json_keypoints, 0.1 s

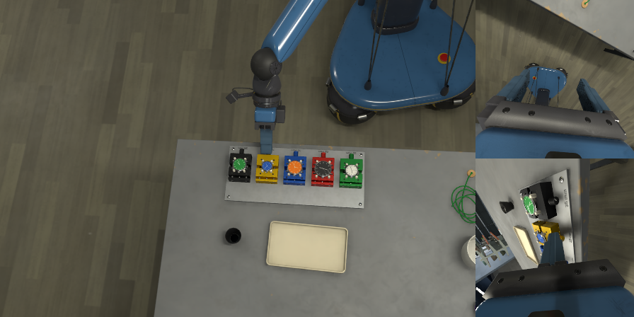R 569 -577 890, 66 -14 -74, -72 16 -67, 0. L 529 -23 1057, 1 -1 -100, 1 -100 1, 94. Camera 1077 -575 2218, -35 -5 -94, 13 99 -11
{"right": {"points": [489.7, -560.0, 978.2, 576.0, -578.4, 896.3, 561.6, -575.1, 882.8]}, "left": {"points": [527.7, -21.2, 1176.9, 529.5, -79.8, 1057.7, 528.7, 34.2, 1056.2]}}

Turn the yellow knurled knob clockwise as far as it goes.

{"right": {"points": [490.6, -565.8, 973.4, 576.5, -585.1, 891.1, 561.3, -581.7, 877.1]}, "left": {"points": [529.2, -24.7, 1176.5, 530.8, -83.0, 1057.1, 530.1, 31.0, 1055.9]}}
